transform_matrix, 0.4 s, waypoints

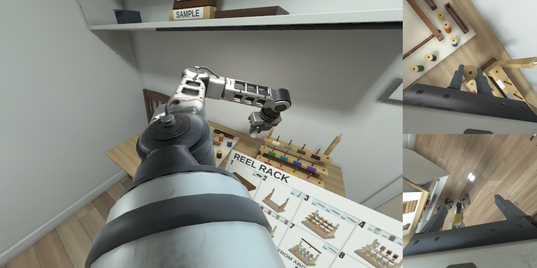R 386 -314 264, 0 0 -100, 0 -100 0, 110. L 396 551 191, 4 43 -90, 100 -9 0, 28. Base. Head 80 37. Camera 55 86 562, 14 79 -60, 98 -17 0
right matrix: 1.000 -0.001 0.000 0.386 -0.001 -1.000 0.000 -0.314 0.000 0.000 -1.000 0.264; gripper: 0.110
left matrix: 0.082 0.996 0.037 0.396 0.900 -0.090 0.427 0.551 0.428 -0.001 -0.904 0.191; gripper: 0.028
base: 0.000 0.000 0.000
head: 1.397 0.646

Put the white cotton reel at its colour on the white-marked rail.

left matrix: 0.448 0.868 0.215 0.515 0.784 -0.497 0.373 0.528 0.430 0.001 -0.903 0.216; gripper: 0.000
head: 1.395 0.646
